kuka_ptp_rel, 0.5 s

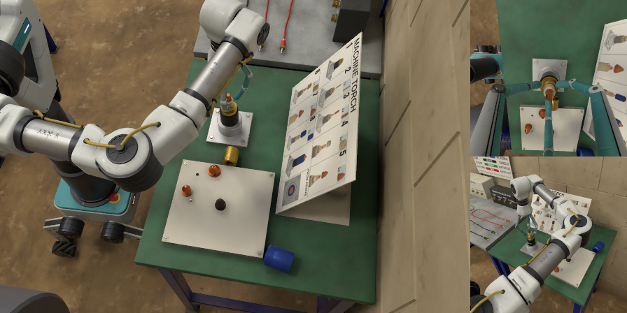R joints 98 18 -85 82 -87 97 -86, 542 39 981, 0 0 -100, 87 -50 0, 34, tips 0 -23 200, 20 12 199, -21 12 199. Torso joints 309. Camera 670 -634 1912, -8 47 -88, 99 13 -2

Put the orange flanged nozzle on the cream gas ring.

PTP_REL {A1 3.91, A2 2.43, A3 2.58, A4 1.41, A5 3.43, A6 4.29, A7 2.41}
GRIP(35.7)
SET_index({index_x 1.3, index_y 0.3, index_z -0.1})
SET_middle({middle_x -1.4, middle_y 0.1, middle_z -0.1})
